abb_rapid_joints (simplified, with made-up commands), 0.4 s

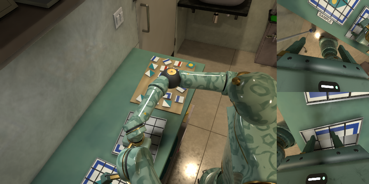R joints 110 4 -94 77 -118 107 -43, 538 32 885, 0 0 -100, 99 -15 0, 52. L joints 152 48 -111 102 164 -122 93, 477 250 1087, 1 0 -100, 1 -100 0, 110. Torso joints 198. Base. Camera 391 454 1801, 17 -64 -75, -98 -18 -8
T_ROB_R: MoveAbsJ [110.2,3.8,-93.7,77.0,-118.4,106.8,-42.7], v10, fine, tool0;
T_ROB_R: g_MoveTo 52.0;
T_ROB_L: MoveAbsJ [152.0,47.8,-111.0,102.1,164.2,-121.7,93.5], v10, fine, tool0;
T_ROB_L: g_MoveTo 110.0;
Set_torso [198.4];
Set_base [0.0,0.0,0.0];

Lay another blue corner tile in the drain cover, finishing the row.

T_ROB_R: MoveAbsJ [112.5,15.6,-92.4,91.9,-117.9,109.0,-41.1], v200, fine, tool0;
T_ROB_L: MoveAbsJ [151.8,47.8,-110.9,102.1,164.0,-121.6,93.4], v10, fine, tool0;
Set_torso [199.4];
